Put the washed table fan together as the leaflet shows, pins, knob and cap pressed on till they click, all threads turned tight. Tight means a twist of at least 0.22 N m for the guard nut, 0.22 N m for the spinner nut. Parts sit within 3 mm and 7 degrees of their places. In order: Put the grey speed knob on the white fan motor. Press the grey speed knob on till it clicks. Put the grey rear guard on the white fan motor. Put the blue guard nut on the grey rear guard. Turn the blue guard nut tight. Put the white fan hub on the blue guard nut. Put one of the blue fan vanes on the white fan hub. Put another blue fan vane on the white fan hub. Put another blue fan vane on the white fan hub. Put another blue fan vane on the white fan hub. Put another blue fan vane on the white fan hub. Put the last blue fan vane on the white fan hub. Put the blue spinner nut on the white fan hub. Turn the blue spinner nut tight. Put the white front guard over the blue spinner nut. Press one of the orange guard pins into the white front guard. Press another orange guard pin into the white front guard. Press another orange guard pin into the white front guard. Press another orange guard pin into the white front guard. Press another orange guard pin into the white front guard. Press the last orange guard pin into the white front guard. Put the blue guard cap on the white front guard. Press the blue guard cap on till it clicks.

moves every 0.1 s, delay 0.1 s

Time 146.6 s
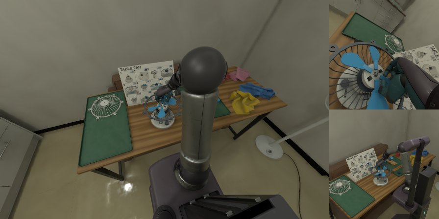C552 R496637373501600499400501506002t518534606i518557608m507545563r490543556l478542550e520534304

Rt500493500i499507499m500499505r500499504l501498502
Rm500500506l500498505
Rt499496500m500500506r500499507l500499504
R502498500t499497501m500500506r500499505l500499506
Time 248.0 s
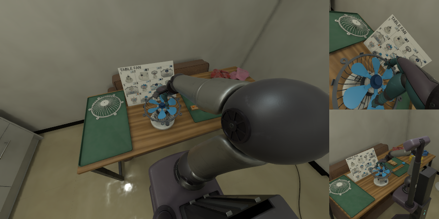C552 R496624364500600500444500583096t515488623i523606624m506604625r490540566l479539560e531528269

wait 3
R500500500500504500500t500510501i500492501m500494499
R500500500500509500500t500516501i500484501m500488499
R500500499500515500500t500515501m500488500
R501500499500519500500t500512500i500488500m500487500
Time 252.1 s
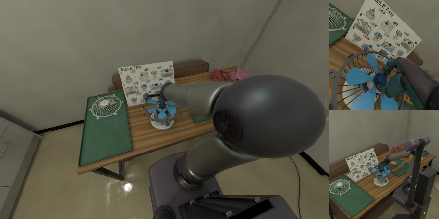C552 R496630364500600500481500598028t515526624i523567626m505571626r490540560l479540554e529528270

Rl500501498
Rr500501498
hold
Rr499501499l500501499
R501505499500497500500
R501506499500495500500
R501506499499492500500r500501499
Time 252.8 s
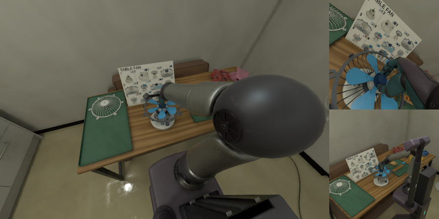C552 R496630364500600500480500598028t515526624i523567625m505570626r490542557l478541551e529528270

R501506499499491500500
R500506499499490500500
R500506499499490500500
R500506498499489499500
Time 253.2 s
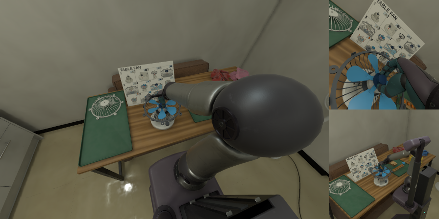C552 R496631365499600501471499596027t517526625i523567625m505569626r490542556l478542551e528528271

R499506498499489499500
R499506498499490499500
R499506498499491500500
R499506498499493500500
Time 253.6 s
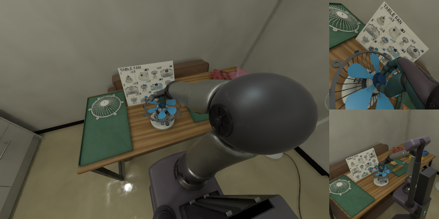C552 R496631365500600501459499591027t520526625i523567625m505568625r490542556l478542551e527528272

hold
hold
hold
hold
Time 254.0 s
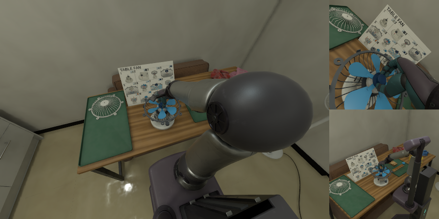C552 R496631365499600501456499590027t520526625i523567625m505568625r490542556l478542551e527528272

R499506497499496499500
R499506497499494499500
R500506497499491499500
R500506497499490500500
R500506497499489500500
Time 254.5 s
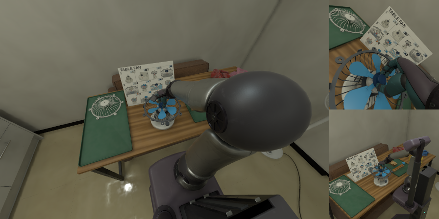C552 R496631365500600501451499587027t520526625i523567625m505568625r490542556l478542551e527528272

R500506497499489499500
R499506497499488499500
R499506498499488499500
R500506498499489500500
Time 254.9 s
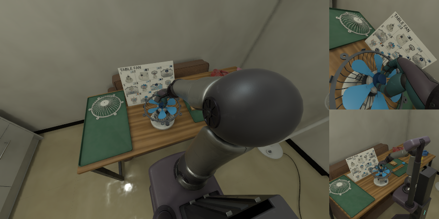C552 R496631365500600501441499581027t519526624i523567625m505569625r490542556l478542551e526528274

R500506498499491500500
R500505498499494500500
hold
R500505498499498499500
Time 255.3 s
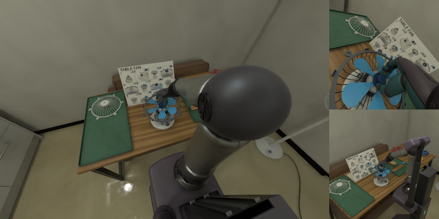C552 R496631365499600501433499574027t519526624i523567625m505569625r490542556l478542551e524528275

hold
hold
R500505498499495499500
R500504498499490500500
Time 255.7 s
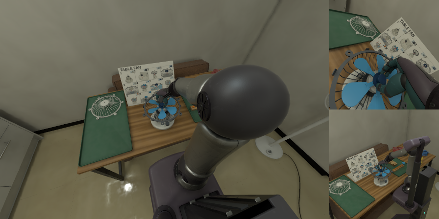C552 R496631365500600501432499573027t519526625i523567625m505569625r490542556l478542551e524528276

R500504498499484500500
R500504498499480500500
R500504498499477499500e485503520
R500504498499476499500
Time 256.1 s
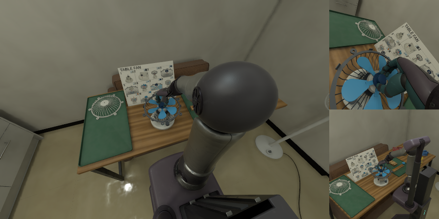C552 R496630365499600501422499562027t518526624i523567625m505569626r490542556l478542551e523528279

R500504498499476499500
R500504498499476500500
R500504498499476500500
R500504498499476500500
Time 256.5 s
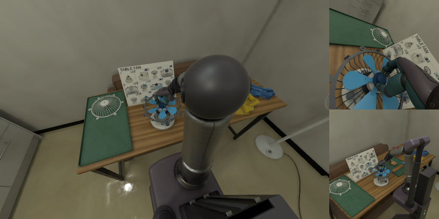C552 R496630365499600500408499538027t519526624i523567625m505569626r490542556l478542551e518529285

R500504498500477499500
R500504498500477499500
R501504498500479499500
R501504499499482500500
